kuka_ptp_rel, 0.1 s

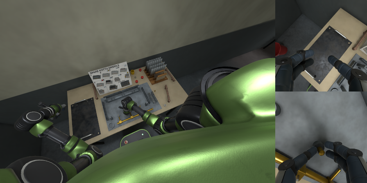R joints -27 -2 81 21 -89 64, 399 -54 47, 23 -18 -96, 74 -61 29, 17, tips 0 -17 146, 12 16 146, -12 17 147. L joints 33 1 126 36 -99 97, 481 414 356, 32 30 -90, 57 -82 -6, 30, tips 0 24 146, 12 -23 147, -12 -23 147. Torso joints 816. Base. Camera 93 -24 1003, 44 -19 -88, -39 -92 0

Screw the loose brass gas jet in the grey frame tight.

R: PTP_REL {A1 -0.24, A2 -0.06, A3 0.05, A4 -3.57, A5 -2.73, A6 -10.66}
R: GRIP(16.7)
L: GRIP(30.0)
